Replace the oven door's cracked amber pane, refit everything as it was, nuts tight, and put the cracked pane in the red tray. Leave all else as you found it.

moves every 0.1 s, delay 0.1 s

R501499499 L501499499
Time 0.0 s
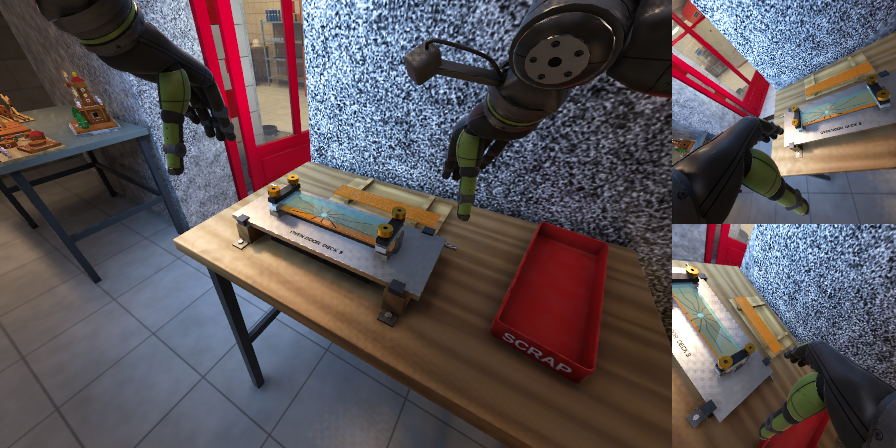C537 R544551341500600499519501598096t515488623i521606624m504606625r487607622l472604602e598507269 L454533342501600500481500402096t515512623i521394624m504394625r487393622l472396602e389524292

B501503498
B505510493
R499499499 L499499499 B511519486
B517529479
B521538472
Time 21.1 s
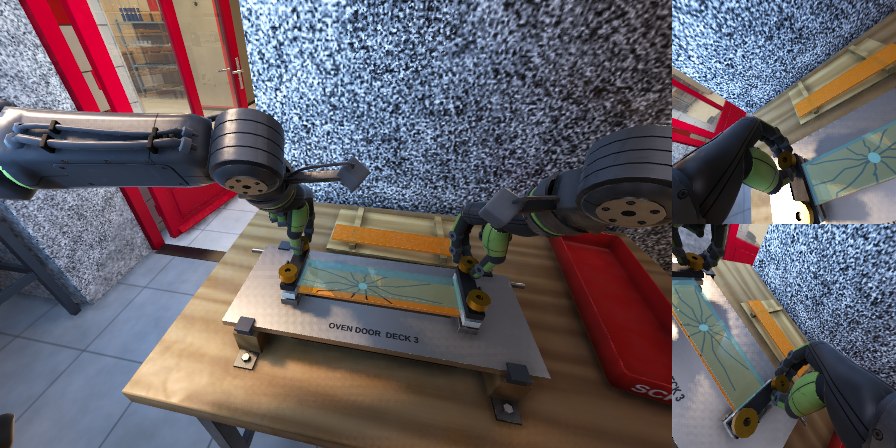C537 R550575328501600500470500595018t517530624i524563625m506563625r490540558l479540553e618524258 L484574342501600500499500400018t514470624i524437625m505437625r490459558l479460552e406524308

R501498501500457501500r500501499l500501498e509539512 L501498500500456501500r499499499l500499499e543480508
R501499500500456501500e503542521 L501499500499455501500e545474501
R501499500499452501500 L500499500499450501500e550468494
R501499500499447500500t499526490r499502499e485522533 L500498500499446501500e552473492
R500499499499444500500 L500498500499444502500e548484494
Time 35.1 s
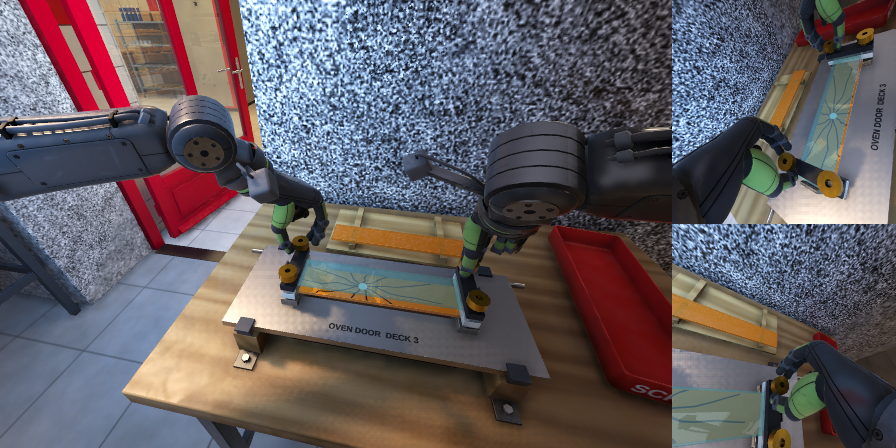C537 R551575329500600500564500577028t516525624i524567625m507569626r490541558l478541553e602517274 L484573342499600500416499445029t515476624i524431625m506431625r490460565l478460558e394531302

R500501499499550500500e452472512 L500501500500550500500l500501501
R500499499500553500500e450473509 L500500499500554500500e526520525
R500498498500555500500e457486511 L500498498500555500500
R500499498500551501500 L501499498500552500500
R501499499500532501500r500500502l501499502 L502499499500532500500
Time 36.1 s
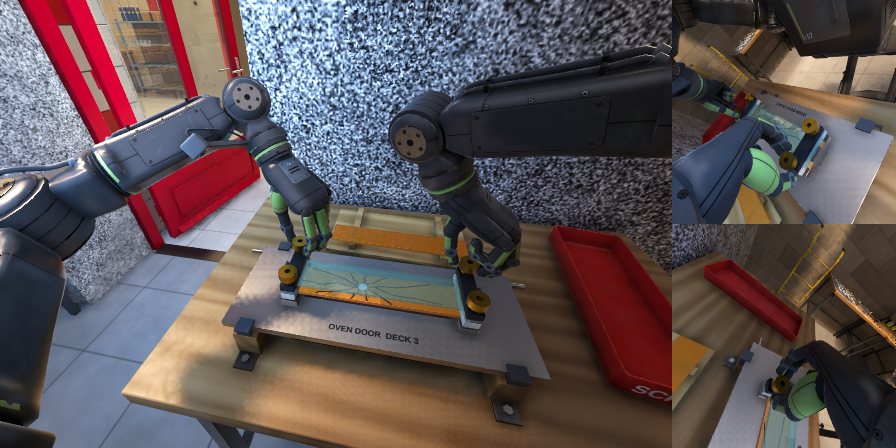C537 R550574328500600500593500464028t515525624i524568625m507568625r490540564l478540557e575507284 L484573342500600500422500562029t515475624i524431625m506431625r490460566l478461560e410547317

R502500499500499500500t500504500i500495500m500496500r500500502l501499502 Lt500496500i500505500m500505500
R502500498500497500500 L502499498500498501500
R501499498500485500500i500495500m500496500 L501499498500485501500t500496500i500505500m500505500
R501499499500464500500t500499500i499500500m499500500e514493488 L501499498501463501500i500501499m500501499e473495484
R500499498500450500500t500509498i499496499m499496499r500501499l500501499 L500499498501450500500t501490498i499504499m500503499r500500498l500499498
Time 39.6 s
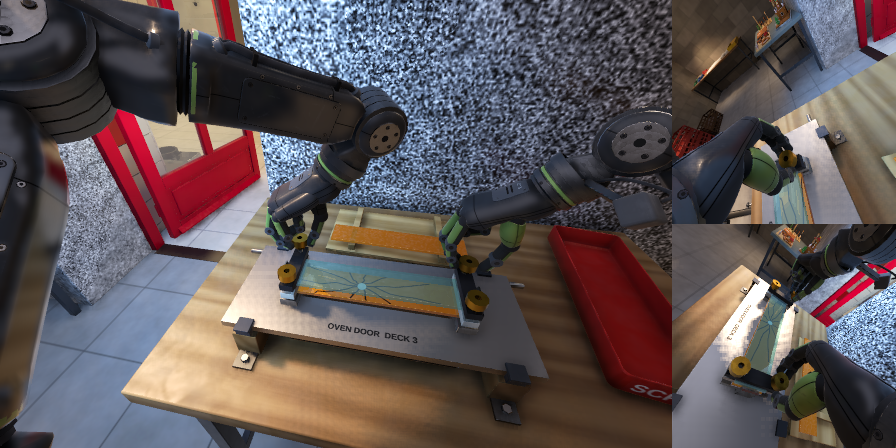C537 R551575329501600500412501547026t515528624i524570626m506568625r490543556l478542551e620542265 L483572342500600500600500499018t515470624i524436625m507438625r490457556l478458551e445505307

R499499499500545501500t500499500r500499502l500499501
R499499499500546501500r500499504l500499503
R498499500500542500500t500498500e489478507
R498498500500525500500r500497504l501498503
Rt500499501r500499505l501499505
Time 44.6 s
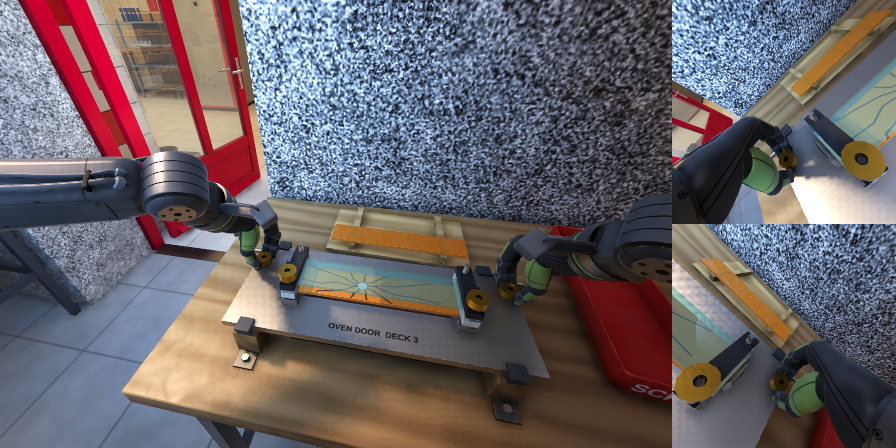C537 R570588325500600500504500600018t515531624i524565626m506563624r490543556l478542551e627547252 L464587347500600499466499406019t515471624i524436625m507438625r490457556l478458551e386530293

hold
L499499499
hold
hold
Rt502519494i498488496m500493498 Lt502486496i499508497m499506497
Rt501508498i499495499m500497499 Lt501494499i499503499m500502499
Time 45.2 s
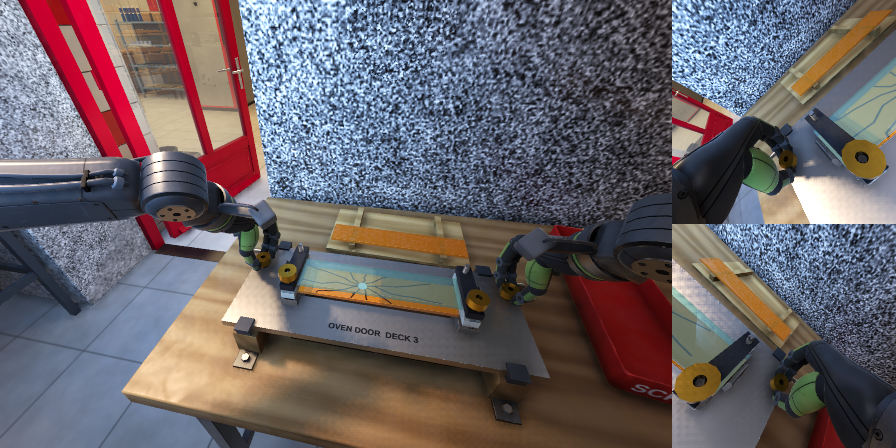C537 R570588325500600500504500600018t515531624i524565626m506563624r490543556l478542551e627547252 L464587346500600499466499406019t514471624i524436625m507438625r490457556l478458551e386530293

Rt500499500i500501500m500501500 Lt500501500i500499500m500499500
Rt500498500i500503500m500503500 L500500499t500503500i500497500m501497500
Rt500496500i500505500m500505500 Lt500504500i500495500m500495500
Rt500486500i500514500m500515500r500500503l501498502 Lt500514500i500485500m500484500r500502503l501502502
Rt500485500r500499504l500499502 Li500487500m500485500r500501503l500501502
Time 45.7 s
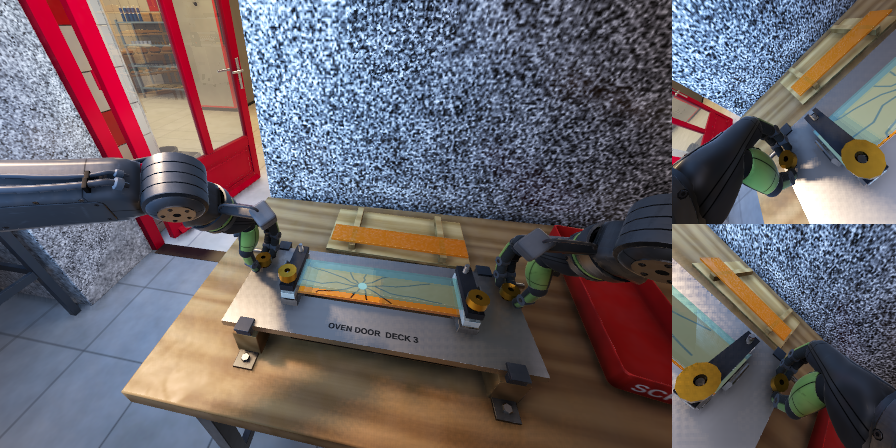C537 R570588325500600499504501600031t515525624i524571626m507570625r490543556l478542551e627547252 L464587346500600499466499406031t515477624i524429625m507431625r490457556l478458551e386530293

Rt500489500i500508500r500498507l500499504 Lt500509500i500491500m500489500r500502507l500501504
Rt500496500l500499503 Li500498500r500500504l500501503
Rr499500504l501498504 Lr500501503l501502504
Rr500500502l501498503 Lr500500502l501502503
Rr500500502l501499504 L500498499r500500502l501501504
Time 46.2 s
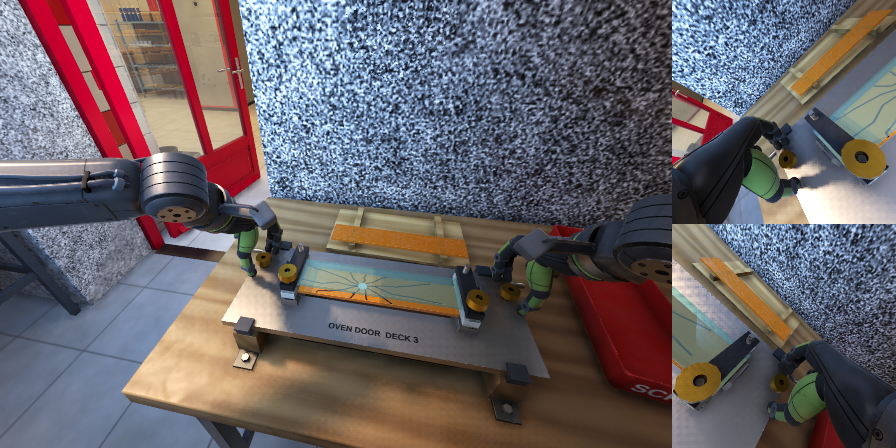C537 R570588325500600499504501600050t515514624i524580626m507579625r490541563l478539556e627547252 L464587346500600499466499406050t515486624i524421625m507420625r490459562l478461556e386530293

R500498499l500500502 L500497499r500500502l500500502
R500490499r500500502 L500490499r500500502l500500502
R499480499501501500500r500499501l500500501 L500481499500501500500
R496469497500508500500 L502469497500507500500r500501501
R493460495500516500500 L504460494500515500500r500501501
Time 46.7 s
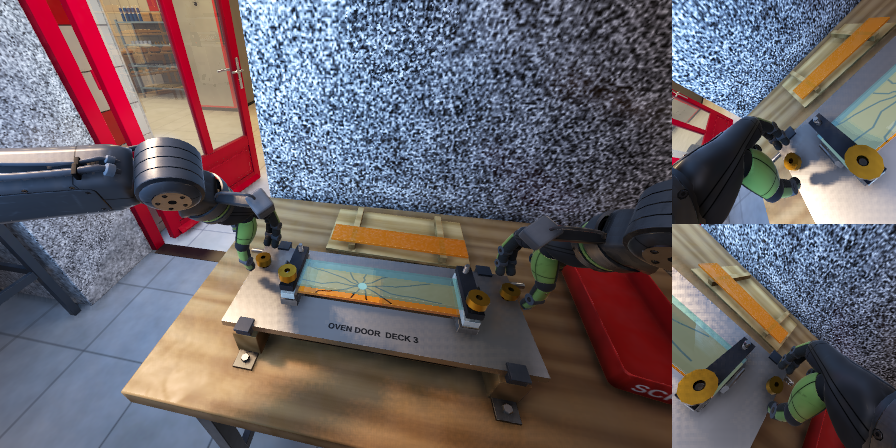C537 R570583325500600500506500600050t515514624i524580626m507579625r490540566l478539559e627546252 L464581346500600499464499407050t515486624i524421625m507420625r490459565l478461559e385529292

R487466492500527500500 L507466489500528500500e495498493
R482478489499539500500 L511479484500539500500e495504497
R478490488499546500500e465460539 L513490483500546499500e498509503
R478497488499549500500e455448531 L514497482500549499500e503510510
R478500488499550499500e447439521 L514499481500550499500e509509516
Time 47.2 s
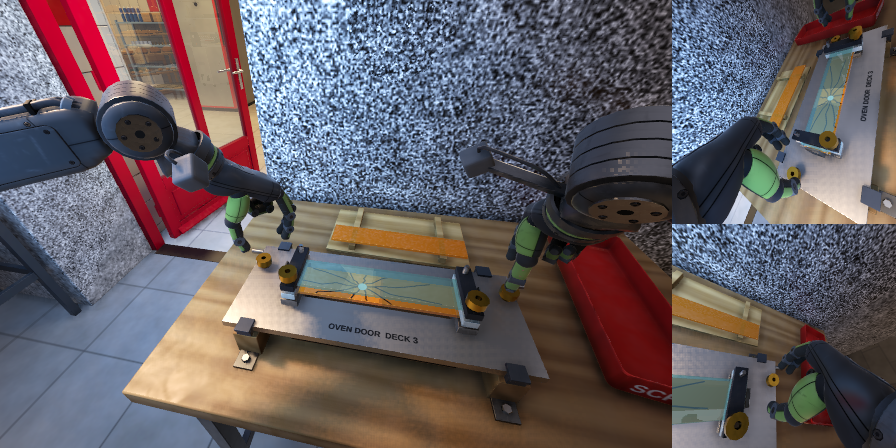C537 R561570320499600499566501575050t515514624i524580626m506579625r490540566l479539560e616531267 L470569339499600499415499448050t515486624i524421625m507420625r490460566l478461559e384530291

R479500487500550499500e440439513 L515500480500550500500e515506521
R480499486500550500500e437444504 L515499480500550500500e520503525
R481499487500549500500e435452498 L515499480499550500500e525502527
R483499489500543500500e445467497 L514500483499543499500e526501525
R486499491500535501500e465485501 L511500486500534499500
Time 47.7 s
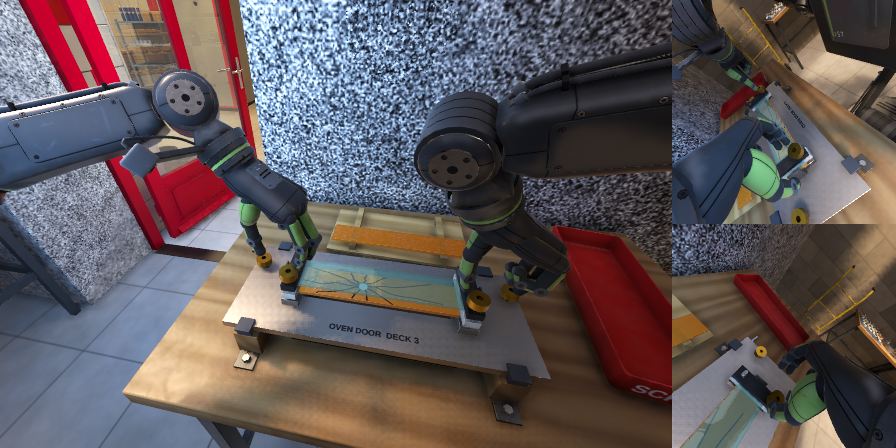C537 R551570314501600500600499492050t515514624i524580626m506579625r490540566l479539560e584500272 L478569329499600500407499538050t515486624i524421625m507420625r490460566l478461560e393533302

R492501493500522501500 L508500490500522500500
R497503495500510501500 L505502495500511500500
L502502498
R500500498499501500500
hold
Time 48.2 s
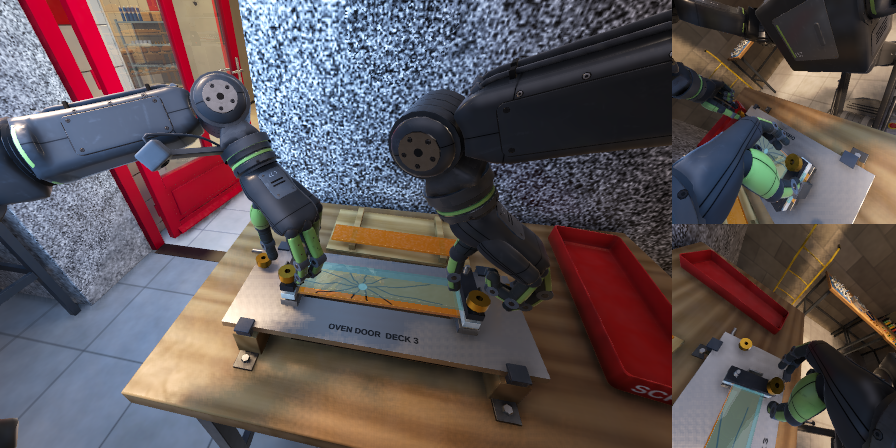C537 R547571312500600500593500463050t515514624i524580626m506579625r490540566l479539560e573496273 L481570326500600500422500562050t515486624i524421625m507420625r490460566l478461560e400533308

hold
R501506499501499500500t500504500i500496500m500497501 L501506498t500496500i500504500m500503500
R502512499t500512500i500487500m500489501 L501511498t500488500i500512500m500511500
R502510499t500512500i500487499m500488500 L501510498i500512500m500511500
R501505499t500511500i500486500m500487500 L501504499t500489500i500512500m500512500
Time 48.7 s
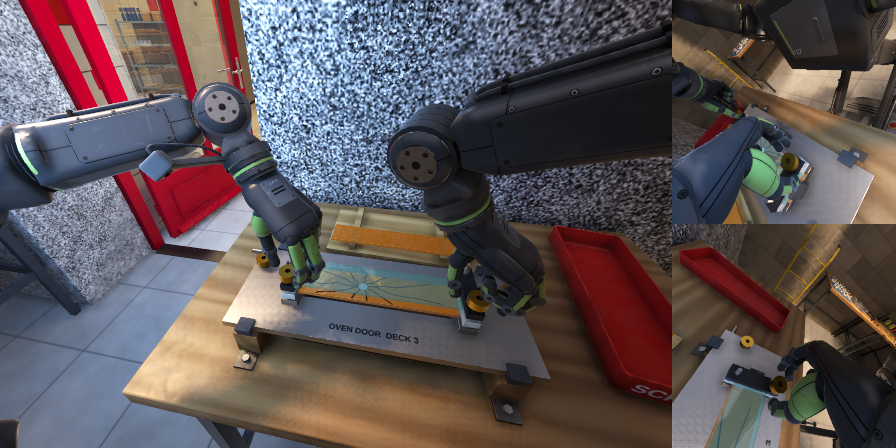C537 R547575312500600500593500464032t515523625i524569626m506571626r490540566l479539560e574498275 L481574325500600500422500562032t515477624i524430625m507429625r490460566l478461560e399535308

R501501498500498500500t500510500i500493500m500494500 L501501499500499500500t500490500i500505500m500511500
R501500498500492500500t500503500i500495500m500495500 L501499499500493500500t500495500i500505500m500505500
R501499499500474501500t500504499i499496499m500497499 L501499498500474501500t500502500i500501500
R501499499501456500500t501517494i498489496m499491496r500501498l500501498 L500500498501456501500t502488496i499507498m499505497r500500499l501499499e473494474
R500499498501449500500t502530488i497484494m499486493r500500497l501500497 L500499498501450500500t504474491i498513496m499511495r500500497l501499497
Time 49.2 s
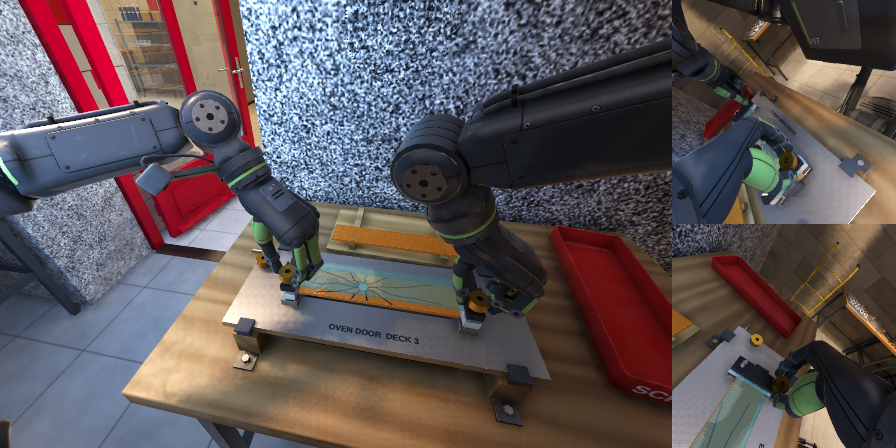C537 R548575312499600500600501491021t516528625i524563626m506564626r490540566l479539560e576497273 L481574325499600500408499539023t514473625i524436626m507436625r490460566l478461559e396535305

R500498498500451500500t503534485i497482493m499484492l501501497e529502482 L501498498500451500500t505465485i497517494m499515493e480488473
R501498499500454500500i497481493m499483493r500500497l501501497 L502498498500453500500t506467486r500500497e488481476
R502498498501456500500t502532486r500500497 L502497498501456500500t507467485i497518493m499516493r500500497l500500498
R502498498501458500500l500500498 L502497498501457500500t507467486l500500498
R502498499500458500500t501532486r500500497l500500498e540519480 L502497498500457500500t508467486r500500497l500500498e509472491
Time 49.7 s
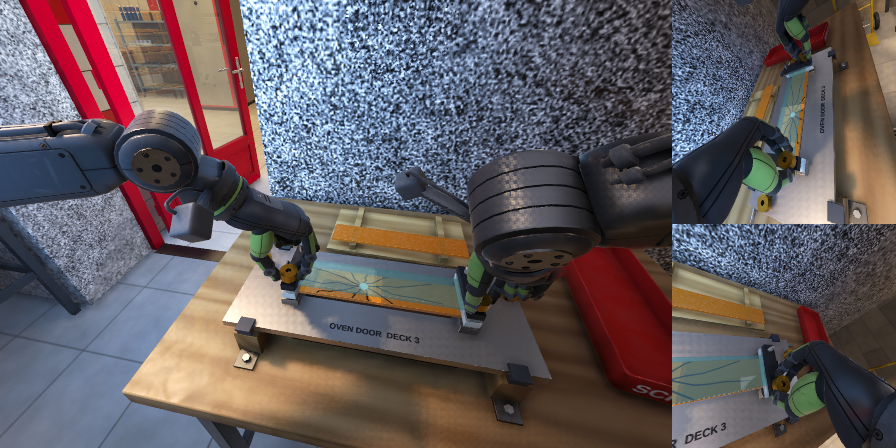C537 R547575312499600500569500572017t517530624i524562626m505563625r490540561l479540555e593500264 L481574325499600499412499453018t512470624i524437625m506438625r490460562l479460556e387527292

R502498499500458500500 L502497498500458501500r500500497l501499498
R503498499501457500500m501484492r500501497l500501498 L502498498501456501500
R503498499501455500500 L501498498501453501500r500499497l500499498
R503498499500454500500t500531486i497483493l500501498e534536478 L501498499500453501500
R503498500500455500500t500531487m499485493r499501498 L502498499500455501500
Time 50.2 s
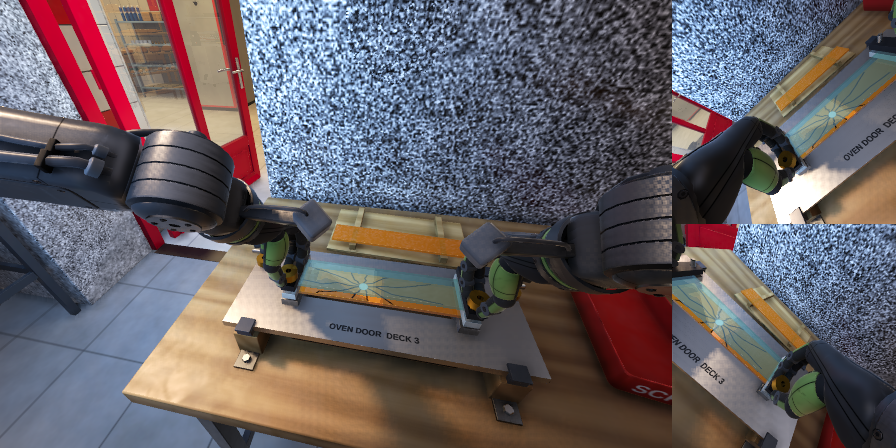C537 R547576312500600500493500600018t516530624i524562626m506563625r490541558l479541552e615515253 L480574325501600499476499403017t513470624i525437625m505437625r490460558l479459553e397511291

R503498500500457501500 L501497499501456502500t509467486i496518493r500499499l500499499
R503498501500458501500 L501497499500456502500
R503498501500457501500r500502499e510534509 L501498499500456501500e549480503
R502498501500455500500e506539520 L501498499500455501500r500499499l500500499
R502499501500451500500e499534528 L501498500500451501500
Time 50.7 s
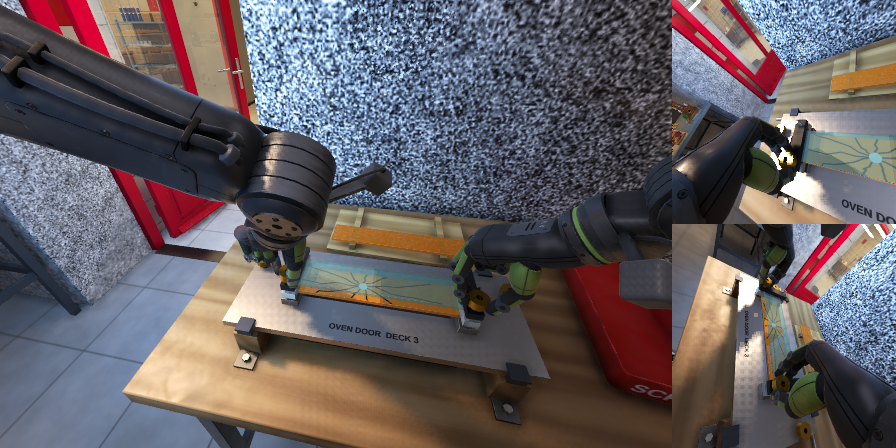C537 R547576312501600500422501562018t516530624i525562625m506563625r490542556l478541551e624532250 L480574326501600500556499417018t515470624i524437625m505439624r490459557l478458551e422497294

R502499501499447501500 L501498500500446501500
R502499501499445501500t500531486i496482493m500483492 L501498500500444501500
R501499501499450500500 L501498500500450501500e530503506
R500499501499470500500 L501497500499470501500
Lt505467486i497520493m500514494r499499500
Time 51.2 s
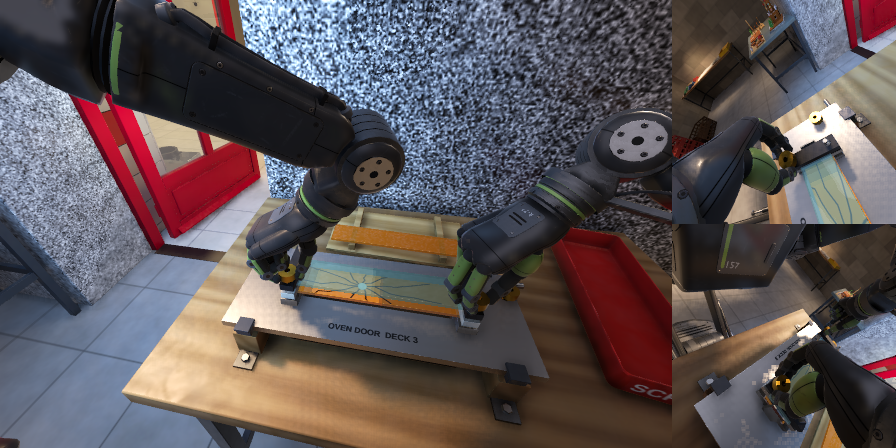C537 R547576312501600500403501474018t515531624i524562626m507564625r490543556l478541551e619543268 L480574325501600501600499495018t515470624i524437625m505439625r490458556l478458551e442495297

hold
L500498500500500500500
L500498500
Rt501523492i498486496m499487495 Lt503476491i497514495m500510495
R500499501499502500500t500507498i499496499m500496499 L500498500500502500500t501493498i499504499m500503499
R500499501499509500500t500499500i500501500m500501500 L500498500500509500500t500501500i500499500m500499500
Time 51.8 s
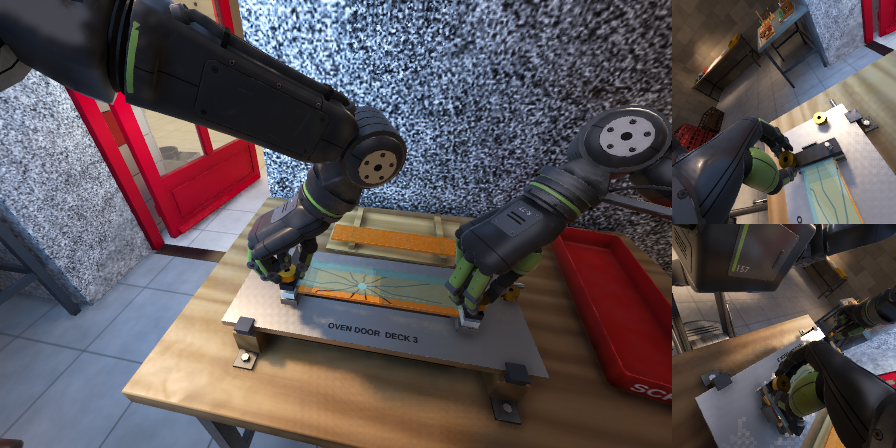C537 R547576312500600500404500472019t515530624i524563626m507565626r490543556l478541551e618544270 L480574325500600500600500498019t515470624i524436626m505438625r490457556l478458551e444495297

R500499500499529500500t500497500i499503500m500503500e512496479 L500498500500528500500t500503500i501497500m500497500
R500499500499547500500t500495500i499505500m500505500 L500498500500546499500t500505500i500495500m500495500
R500498500500552500500t500495500i499504499m500504499r500499502l501498503e515489465 L500499499500552499500m500495500r500500503l500501501
R500498500499552500500t500497500i500503499r500498506l500498505 L499499499500551499500m501496499r500500504l501502505
R499498499499549501500i500501499m500499500r500498504l500499504e505484476 L499499499500548500500t500501500i500500499m501498499r501504505l501502504e459506494
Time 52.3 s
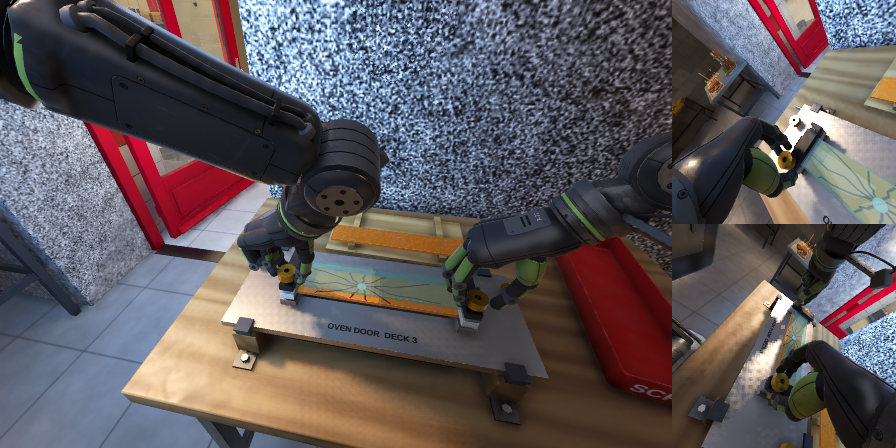C537 R547576312501600500408501538030t515525624i523569626m507570626r490542557l479540552e623541258 L480574326501600500576499435029t515475624i524431626m505432625r490457557l478459551e434495295

R498499499500545501500r500499506l500500502 L499500499500545500500t500499500m501500500r500502506l501502504
R498498499500544500500i500499500r500499505l501500502 L499500498500544500500r500500503l501501505
R499499500500544500500 L499499499500544499500r500499503e451523496
R498499500500545500500l500500502 L499499500500544499500r500500502
R498499500500546501500i500499500r500500501l500500502e478469519 L499500499500545500500r500501502
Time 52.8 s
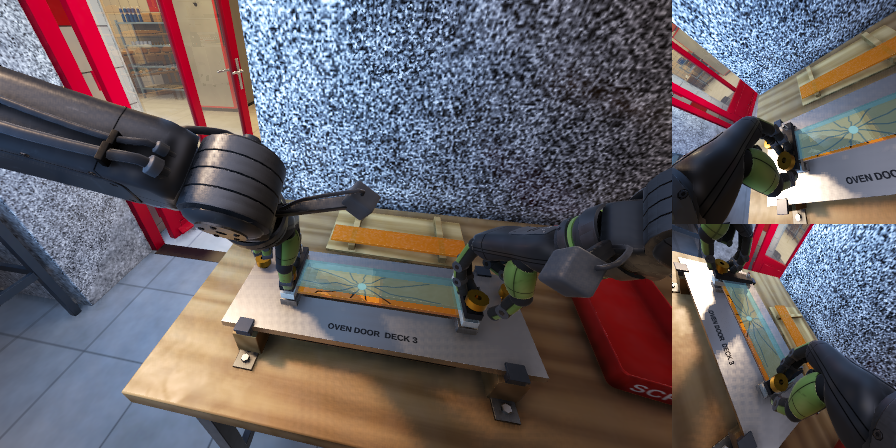C537 R547576312500600500477501597030t515525624i524569625m507569626r490540565l479539557e621529254 L481574326500600500492500400029t515475624i524431625m506431625r490459564l479461559e404506293

R498499500500548501500r500500501 L499500499500546500500
R499499500499547500500 L499499499500546499500
R499499500499545500500l500500501e461468528 L499499500500545499500r500500501
R499500499499545500500e458467523 L500499501500545500500e482540507
R500500499499546500500 L500499500500545500500e491544516
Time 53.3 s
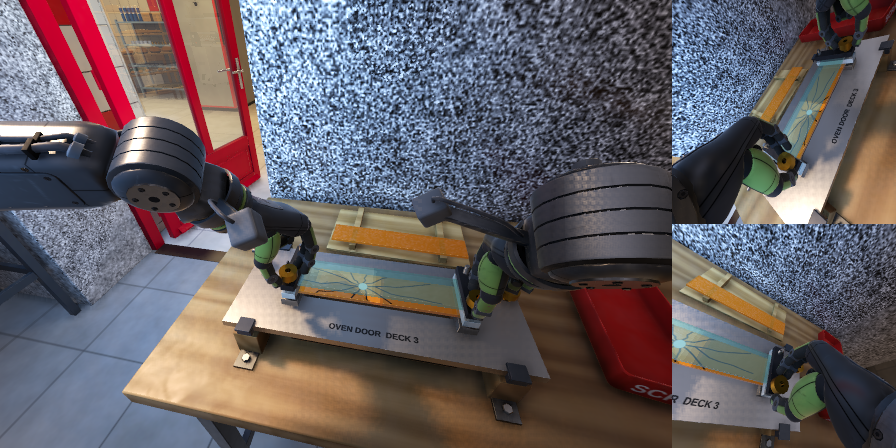C537 R547575312499600500552500585029t515525624i523569625m507569626r490540566l478539559e608515265 L481574325500600500424500435029t515475624i524431625m506431625r490460566l479461559e389522291

R500500499500546500500 L500500500500546500500e498542520
R500499499500548500500e458479514 L500500500500548500500e507533523
R500500499500550500500e453473505 L500500499500551500500
R500499499500552500500e453476503 L501499499500553500500
R500499499500554501500e462485505 L501499499501554499500
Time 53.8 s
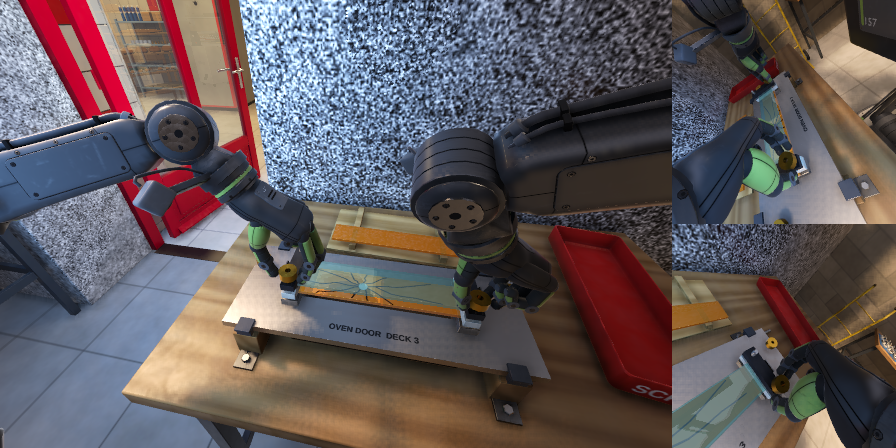C537 R547575312500600500599500510029t515525624i523568625m507569626r490540566l478539559e585501273 L480574325499600499402499520029t515475624i524431625m506431625r490460566l479461559e390541302

R501499500500540501500 L502499499500541499500
R501499499500518500500 L502499499500519500500
R501499498 L501499498
hold
hold
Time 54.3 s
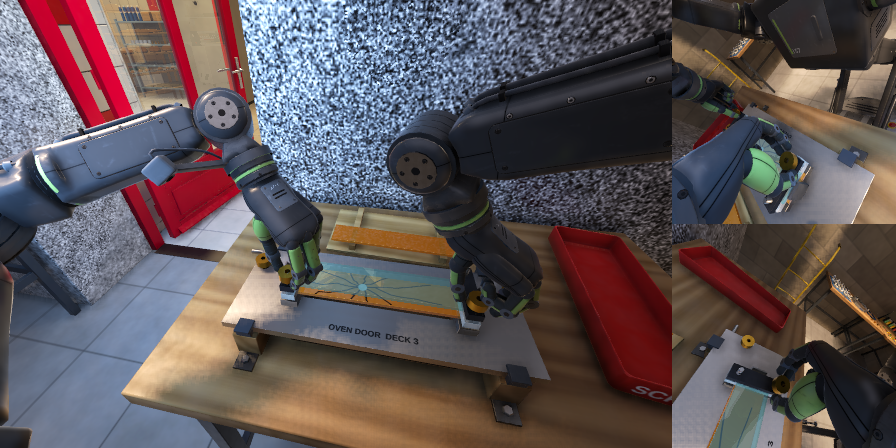C537 R547575312500600500593500464029t515525624i523568625m507569626r490540566l478539559e574498275 L480574325500600500422500563029t515475624i524431625m506431625r490460566l479461559e400543311

hold
hold
L502499499
L502499499
hold
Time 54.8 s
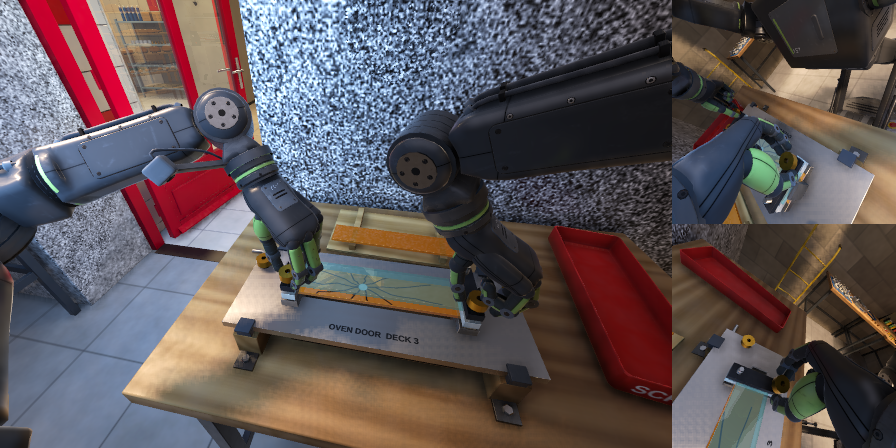C537 R547575312500600500593500464029t515525624i523568625m507569626r490540566l478539559e574498275 L481574325500600500422500562029t515475624i524431625m506431625r490460566l479461559e400543311

hold
R501499498500498501500t500506500i500496500m500494499 L501499499500498500500t500501500i500504500m500505500
R501499498500493501500t500509500 L500499499500493500500
R501499498500475500500t500503500i500496500m499494499 L500499498501475500500m500505500
R501499498500456500500t500499500i501500500m499500500e516497487 L500499498501455500500i499504500m500505500
R501499498500448500500t501509497i499495498m500496498r500500499l501500499 L500498498500447500500i500504500
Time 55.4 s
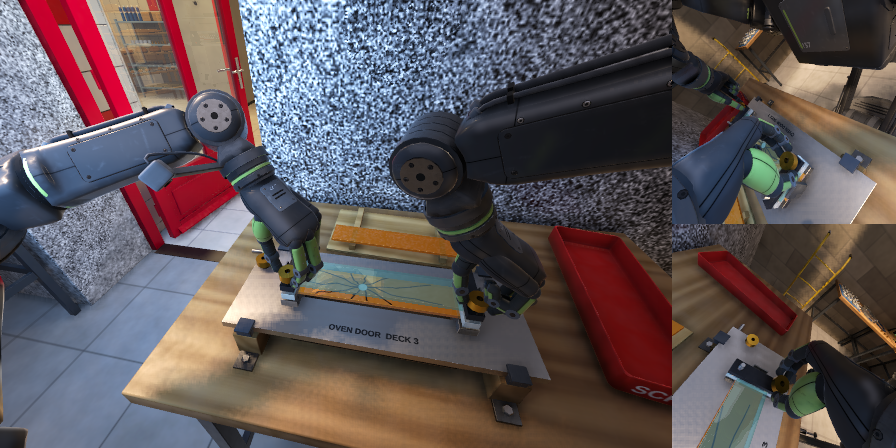C537 R547575311499600500598500481022t515528624i524566625m507565625r490540566l478539559e576498273 L481574325499600500412499547026t515476624i524435625m506436625r490460566l479461559e396543308

R500499499501447500500t502521494i499490497m500492497r500500497l501500497 L501498499500448500500i500504500m500500499e479488475
R501499500501450500500t502528490i498486496m500487495 L501499500501450500500t500494499i500501499m500504498r500500499
R501498500501453500500t502526491r500500497 L501499499501452500500t501485496i499504498m499508496r500500497l500499498e493483486
R501498500500454499500t502522492r500500497l501500498 L500499499500454500500t502476493i498509497m499513495l501500497
R501498500500454499500t501518494i498490497m500491496l501501498e542522477 L500499500500454500500t503475491i498511496m499515493r500500497
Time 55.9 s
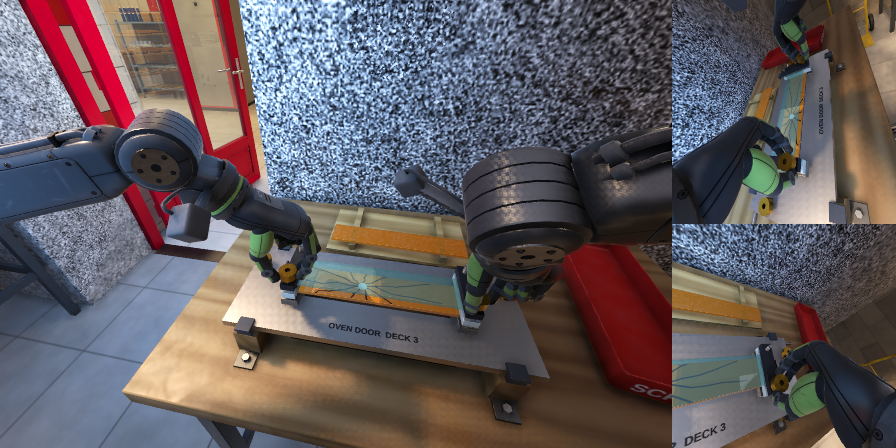C537 R547575312500600499565501576019t515530624i524565625m506563625r490540563l479539556e599503262 L481574326499600500415500448020t515472623i524438624m506436625r490460564l479461558e387534296

R501498500501454500500r500500497l500501498 L500499500500453500500m499516493r500500497l501500497
R501498500501453500500r500500497l500500498 L500498499500452500500t502476491i498511496m499516493r500500497e529467511
R501498500500452500500l500500498 L500498499500451500500t501479493i498510497m499515494r500500497l500500498
R500498499500453500500t502520493r500501497l500501498 L500499499500452500500t501478493m500516494r500500497l500500498
R500498499501456500500t502523492i498488496m499490496l500501498e520529486 L500499499500455501500t501477492i498511496m500517493l500500498e546466509
